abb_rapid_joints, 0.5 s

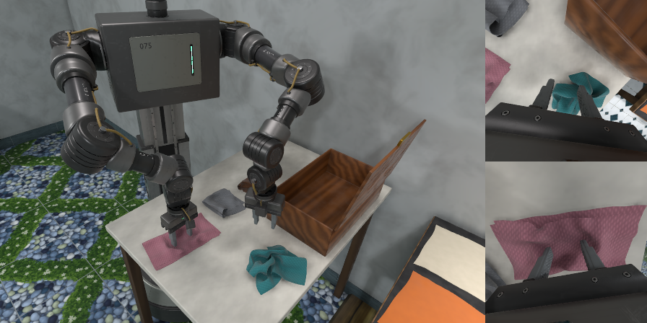R joints 76 4 -126 95 -54 -17 -21, 402 -75 14, 0 0 -100, 36 -93 0, 54. L joints 88 10 -121 80 -66 3 114, 535 161 111, -5 12 -99, 73 68 5, 45. Torso joints 861. Base. Camera 1117 -230 822, -73 38 -57, 44 90 4
T_ROB_R: MoveAbsJ [75.8,4.4,-126.0,94.8,-53.8,-17.1,-21.5], vmax, fine, tool0;
T_ROB_R: g_MoveTo 53.6;
T_ROB_L: MoveAbsJ [87.6,10.1,-121.4,80.1,-65.7,3.2,114.2], vmax, fine, tool0;
T_ROB_L: g_MoveTo 45.3;
Set_torso [861.5];
Set_base [0.0,0.0,0.0];

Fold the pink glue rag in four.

T_ROB_R: MoveAbsJ [76.3,8.4,-126.9,95.4,-52.2,-16.9,-25.1], vmax, fine, tool0;
T_ROB_R: g_MoveTo 54.3;
T_ROB_L: MoveAbsJ [87.6,9.9,-121.4,79.9,-65.7,3.3,114.2], vmax, fine, tool0;
Set_base [-0.2,0.0,0.0];
